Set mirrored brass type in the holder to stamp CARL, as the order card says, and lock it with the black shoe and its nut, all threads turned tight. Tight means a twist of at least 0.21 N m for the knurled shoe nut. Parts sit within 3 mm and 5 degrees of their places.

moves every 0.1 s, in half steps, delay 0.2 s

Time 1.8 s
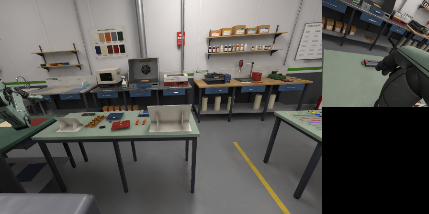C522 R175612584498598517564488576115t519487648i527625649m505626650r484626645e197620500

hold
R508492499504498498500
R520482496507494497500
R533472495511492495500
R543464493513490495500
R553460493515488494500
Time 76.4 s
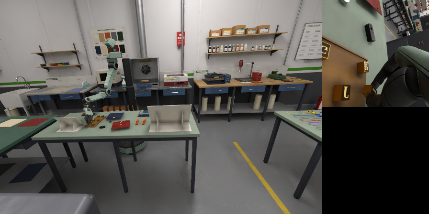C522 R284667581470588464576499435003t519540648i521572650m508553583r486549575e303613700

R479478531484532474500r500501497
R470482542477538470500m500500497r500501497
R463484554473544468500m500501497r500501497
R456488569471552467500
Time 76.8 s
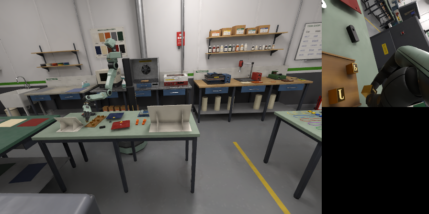C522 R281661586477589460560481423003t519540648i521571650m508553579r486550571e303618708

R451490576470556465500
R453496575475556468500t502515496m500500499r500502499
R454500568484552474500
R459502561488546478500
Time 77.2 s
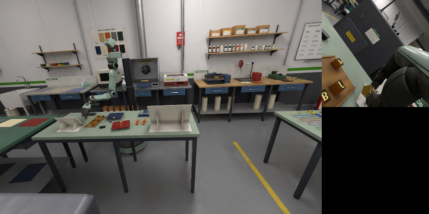C522 R272658601482585450518453414004t519540648i521571650m508554576r486550568e309629729

R466502551495542483500
R470504544503538486500
R472504540505536487500
R471504539507536487500
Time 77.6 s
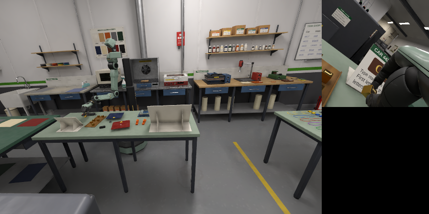C522 R263658614479585451481447417003t519540649i521572650m508554576r486552568e315633744

R472506537517538489500
R472508535521540491500
R472508535524540491500
R472512532531542492500
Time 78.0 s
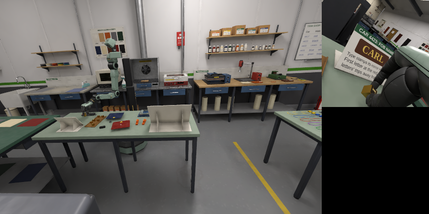C522 R257660623476590465454458422003t519540649i521572650m508554576r486552568e317634746

R474514528541544494500
R475518523547544497500
R480518516550542500500
R486518511548536501500
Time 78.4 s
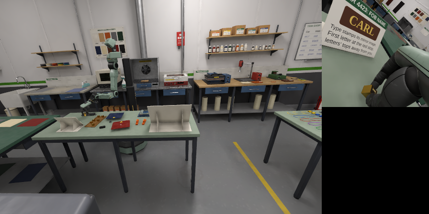C522 R251663631475597496428479433003t519540649i521572650m508554576r486552568e315632738

R490518507544530503500
R494520503534524504500
R497522500523514503500
R500524500513506502500
